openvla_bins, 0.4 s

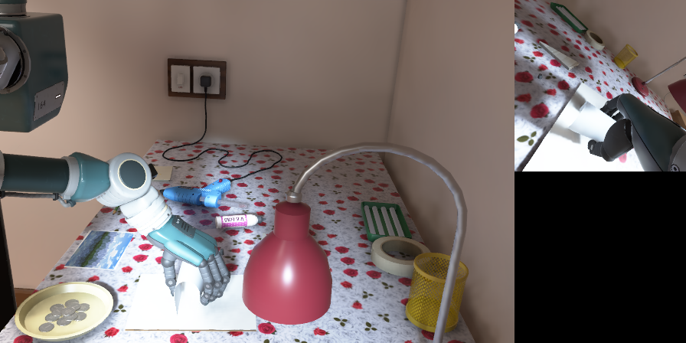R -104 193 829, -3 93 36, 100 4 0, 40, tips 15 17 124, 21 69 126, 4 76 125, -12 67 122, -28 69 109. Camera 1249, 4 -93 -36

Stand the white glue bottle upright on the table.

128 128 128 128 128 128 255 128 101 123 128 162 123 128 155 125 128 164 124 127 157 120
